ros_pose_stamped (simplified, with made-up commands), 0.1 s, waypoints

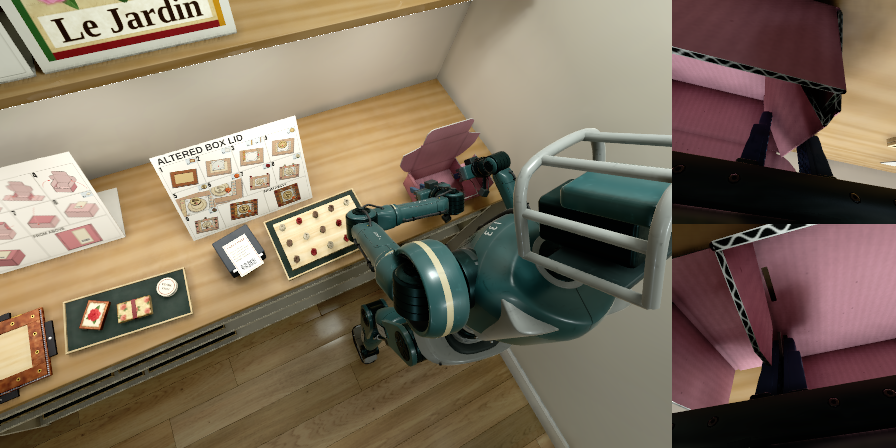R 474 -239 28, 36 6 -93, -14 99 0, 2. L 439 -51 56, 67 5 -74, -11 99 -3, 27. Base. Camera -33 469 1063, 36 -18 -91, -25 -96 9
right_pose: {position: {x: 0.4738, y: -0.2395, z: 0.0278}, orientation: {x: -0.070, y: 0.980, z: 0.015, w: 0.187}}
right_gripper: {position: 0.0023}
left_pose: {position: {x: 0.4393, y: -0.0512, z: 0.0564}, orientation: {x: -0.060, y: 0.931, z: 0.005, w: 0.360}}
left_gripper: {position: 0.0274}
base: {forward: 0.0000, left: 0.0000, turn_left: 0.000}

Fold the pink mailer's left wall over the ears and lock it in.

right_pose: {position: {x: 0.4734, y: -0.2382, z: 0.0214}, orientation: {x: -0.070, y: 0.983, z: 0.017, w: 0.169}}
right_gripper: {position: 0.0000}
left_pose: {position: {x: 0.4408, y: -0.0403, z: 0.0378}, orientation: {x: -0.058, y: 0.938, z: 0.020, w: 0.341}}
left_gripper: {position: 0.0189}
base: {forward: -0.0001, left: 0.0001, turn_left: 0.000}
